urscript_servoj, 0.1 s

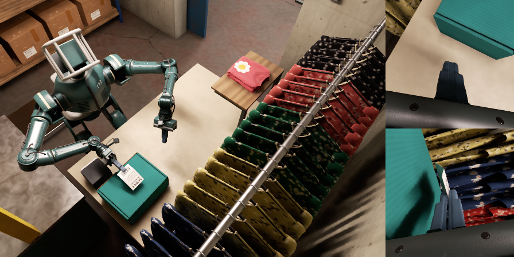R joints 98 42 -111 124 0 -71 15, 556 -109 188, 98 16 -15, 15 1 99, 0. L joints 106 41 -90 86 102 -70 -21, 578 140 229, 35 -38 -85, -89 -43 -18, 0. Torso joints 303. Base. Camera 1202 -268 1501, -39 38 -84, 66 75 3
servoj([1.7136, 0.7322, -1.9401, 2.1670, 0.0009, -1.2376, 0.2634]) # right
rq_move(254) # right
servoj([1.8414, 0.7167, -1.5634, 1.5041, 1.7743, -1.2207, -0.3644]) # left
rq_move(255) # left
set_torso([0.303])
set_base([0.000, 0.000, 0.0000])

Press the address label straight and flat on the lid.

rq_move(247) # right
